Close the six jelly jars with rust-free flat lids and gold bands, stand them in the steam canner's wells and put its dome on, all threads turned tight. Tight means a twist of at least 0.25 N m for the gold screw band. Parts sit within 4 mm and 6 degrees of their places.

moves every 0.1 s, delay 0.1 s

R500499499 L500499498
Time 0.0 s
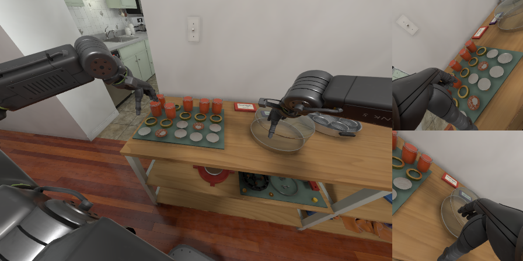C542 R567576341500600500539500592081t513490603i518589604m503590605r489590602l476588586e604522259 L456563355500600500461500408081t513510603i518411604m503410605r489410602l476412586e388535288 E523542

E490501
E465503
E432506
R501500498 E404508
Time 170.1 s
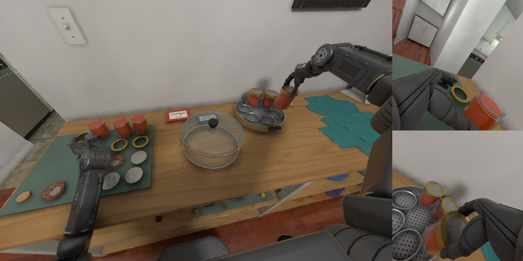C545 R612580398500600499523501597067t513500605i520579605m505581605r492536547l481535543e602538300 L381607346478529593597500523081t512510603i517411604m503411606r489410602l476412586e419623241 E489545

R507528517501535499500
R505522514501528499500
R504515510501520499500
R502508505501512499500
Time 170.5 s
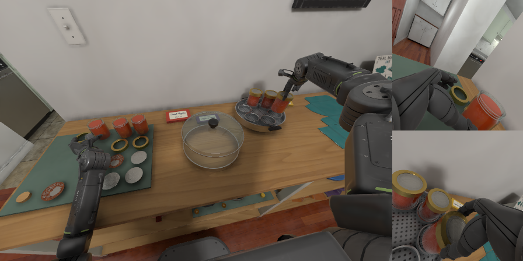C545 R615589404500600500555500583067t513500605i520579605m505581605r492536547l481535543e593542308 L381607346478529593597500523081t512510603i517411604m503411606r489410602l476412586e419623240 E489545

hold
hold
hold
hold
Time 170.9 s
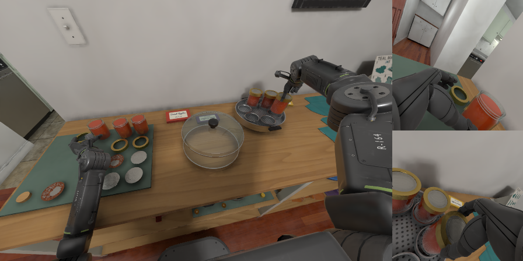C545 R615590405500600500559500580067t513500605i520579605m505581605r492536547l481535543e591543310 L381607346478529593597500523081t512510603i517411604m503411606r489410602l476412586e419623240 E489545

hold
hold
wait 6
R499497498500500500500
hold
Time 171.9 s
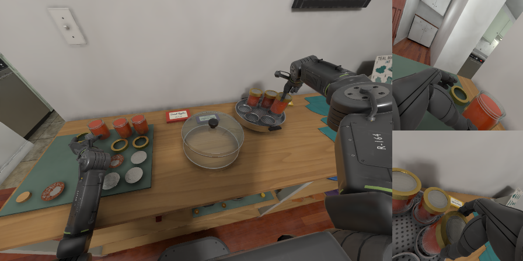C545 R615590405500600500559500580067t513500605i520579605m505581605r492536547l481535543e591543310 L381607346478529593597500523081t512510603i517411604m503411606r489410602l476412586e419623240 E489545

hold
hold
hold
hold
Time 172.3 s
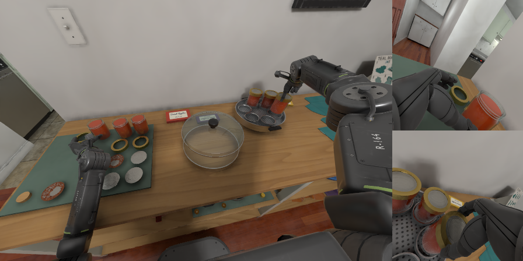C545 R615590405500600500559500580067t513500605i520579605m505581605r492536547l481535543e590543310 L381607346478529593597500523081t512510603i517411604m503411606r489410602l476412586e419623240 E489545

hold
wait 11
R498497498499500499500 L499501502
R497497499499500498500 L498503506
R496498499499500497500t500535496i499481500 L498506514
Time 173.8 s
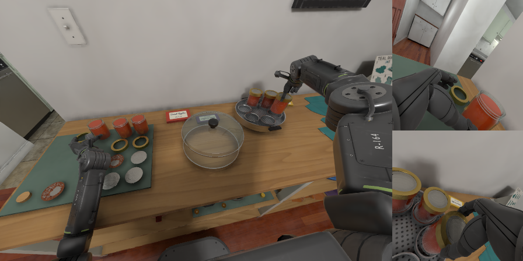C545 R615590405501600499559500580067t513500605i520579605m505581605r492536547l481535543e589543311 L381607347478529593597500523081t512510603i517411604m503411606r489410602l476412586e420623241 E489545

R495499499499500497500 L497509521
R496502499499500498500 L496512528500501500500
R497505499 L496514533
R498509498 L496514533e502490529
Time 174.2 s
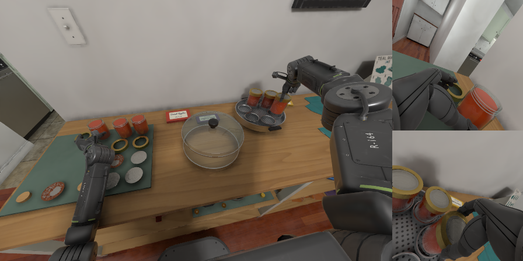C545 R614592405503600498559500580067t512500605i521579605m505581605r492536547l481535543e588544312 L380611356478529593597500523081t512510603i517411604m503411606r489410602l476412586e421621249 E489545

R499511497t503536496 L497512529500501500500
R500511497 L497509521
R499510497 L498506514
R498508497
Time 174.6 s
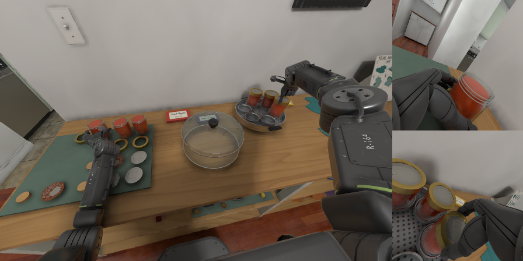C545 R614596405503600498559500580067t512500605i521579605m505581605r492536547l481535543e588546312 L379615365479529593598500522081t512510603i517411604m503411606r489410602l476412586e422618256 E489545

R498505497
hold
hold
R499499498 L499500499
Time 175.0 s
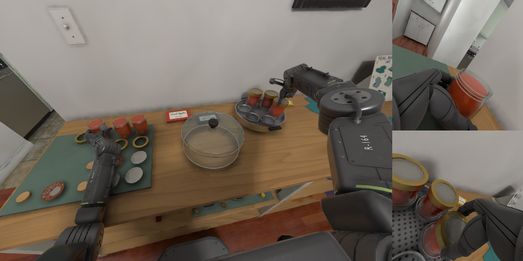C545 R614598405503600498559499580067t512500605i521579605m505581605r492536547l481535543e589547312 L379615366479529593598500522081t512510603i517411604m503411606r489410602l476412586e422618257 E489545

hold
hold
hold
Rt504536496i497481500
hold
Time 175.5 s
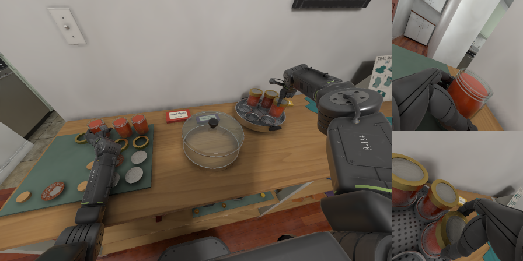C545 R614598405504600498559500580067t513500605i520579605m505581605r492536547l481535543e588547312 L379616366479529593598500522081t512510603i517411604m503411606r489410602l476412586e422618257 E489545

hold
hold
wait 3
R499497498
hold
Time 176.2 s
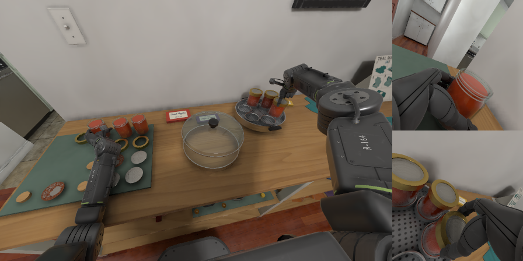C545 R614598405504600498559500581067t514500605i520579605m505580605r492536547l481535543e588547312 L379616366479529593598500522081t512510603i517411604m503411606r489410602l476412586e422618257 E489545

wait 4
Rt501536495
hold
hold
R499498497t500518500i499491501m500491500 Lt500490502i500505501m500505500r500505500l500504502
Rt500499500i500499500m500499500
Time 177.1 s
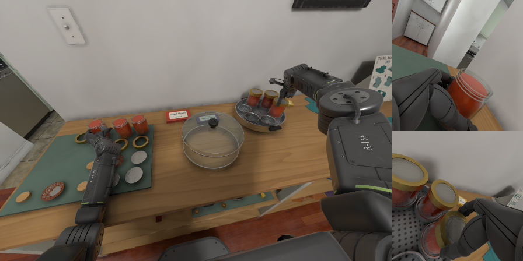C545 R614598405503600498559500580067t514500605i520579605m505581605r492536547l481535543e588547312 L379616366479529593598500522081t512509603i517412605m503411606r489411602l476413586e422618257 E489545

Ri500501500m500501500 Lt500491501i500505500r500505500
Rt500499500i500502500m500502500 Lt500495500i501497499m500504499r500505500
Rt500499500i500502500m500502500 Lt500501500m500504500r500505500l500499500
Rt500498500i500502500m500503500 Lm500504500r500505500l501500500
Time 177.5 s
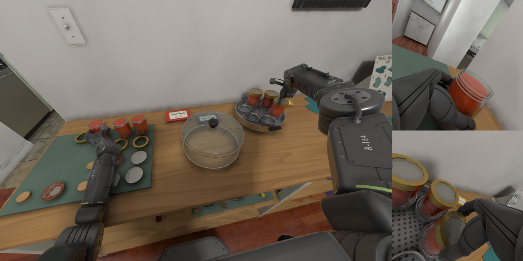C545 R614598405504600498559499580073t514497604i520582605m505583606r492536547l481535543e589547312 L379616366479529593598500522073t513502604i518416606m503418605r489419602l476415588e422618257 E489545

Rt500492499i500506500m500507500r500500502l500499503 Lm500505500r500505500
Rt499493499r500499503 Li500497499m500505500r500505500l500502501
Ri500505499r500498506l501498505 Lm500505500r500505500
Rl500500503 Lt500499500m500501500r500500501l500502501
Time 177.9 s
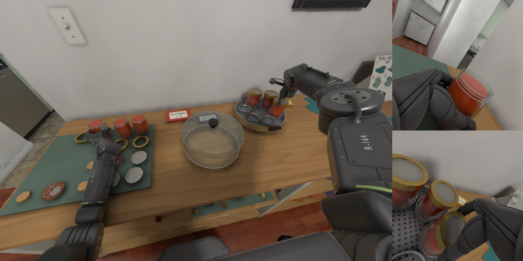C545 R614598405504600498559500580081t513490603i520588605m505589606r492535550l482534546e589547312 L379616366479529593598500522072t512503605i518416606m503422605r489423602l477417588e422618257 E489545

Rr500500503 Lt500486501i500504501m500503500l500504502
Rr500500502l500500501 Lt501471500i499512503m500507500r500501500
Rr500500502l500500501 Lt502463497i499517502m500510499r500503500
Lm500511499
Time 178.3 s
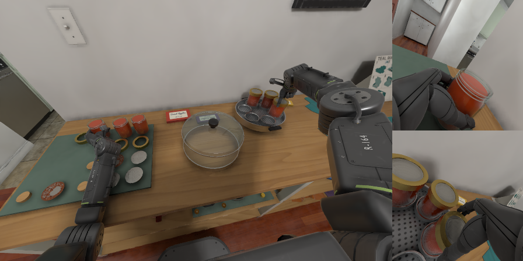C545 R614598405504600498559500580081t513490603i520589604m505590606r492534554l482534548e589547312 L379616366479529593598500522065t512499605i517420607m503422605r489422602l477421590e422618257 E489545

R499497498l500500501 L499497499t502466496m500513499r500505500l500501501
R499494498r500500501l501499502 L499492499
R499487498 L499486499
R499479498 L499478499
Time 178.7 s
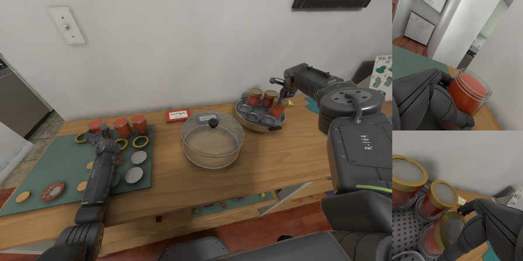C545 R614596405504600498559500580081t513490603i520589604m505590606r492534555l482533550e589546312 L379614366479529593598500522064t512498605i516421607m503421605r489422602l477422591e422617257 E489545

R500475498 L500476498
R499477497 L500477498
R499484497 L500483498
R499491498
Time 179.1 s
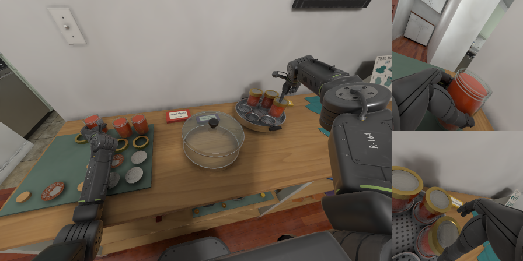C545 R614589405504600498559499581081t513490603i520589604m505590606r492534556l482533550e588543312 L379607366479529593598500522064t512498605i516421607m503421605r489422602l477422590e421617258 E489545

R500496498
hold
hold
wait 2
R500499497
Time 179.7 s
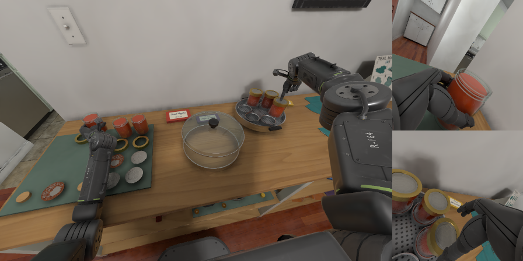C545 R615588405504600498559500580081t513490603i520589604m505590606r492534556l482533550e588543312 L379606366479529593598500522064t512498605i516421607m503421605r489422602l477422590e421616258 E489545

hold
R500499497
R500499497 Lt501467496i501512502r501506500
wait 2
B500502500
B499509500
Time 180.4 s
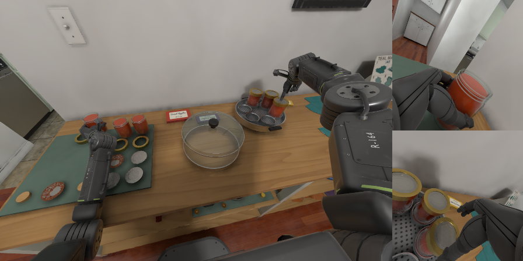C545 R615589405503600498559500580081t513490603i520589604m505590606r492534556l482533550e588543312 L379606366479529593598500522065t510499605i517420607m503422605r489423602l477422590e421616258 E489545

B497518500
R496497496500500499500 B496527501
B495536501
Lt504466496i500512501r500506500 B493545501
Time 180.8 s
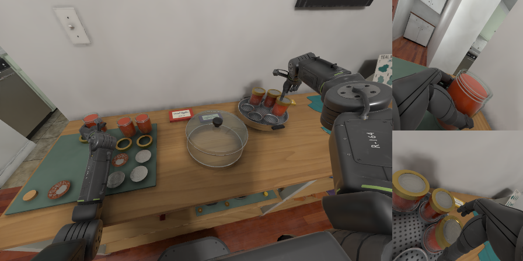C545 R614589405504600498559500581081t513490603i520589604m505590606r492534556l482533550e585543311 L379606365479529593598500522065t510499605i517420607m503422605r489423602l477422590e418616257 E489545

R499498497 B492551501
B491557502
B491562502
B490565502
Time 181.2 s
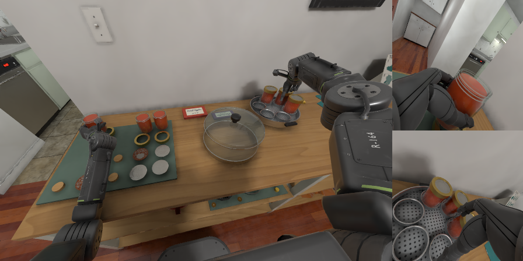C545 R614589405504600498559500580081t513490603i520589604m505590606r492534556l482533550e584543310 L379606365479529593598500522064t512498605i517421607m503422605r489423602l477422590e417616257 E489545

B490567502
B490568502
B490567502
L500498499 B490565502
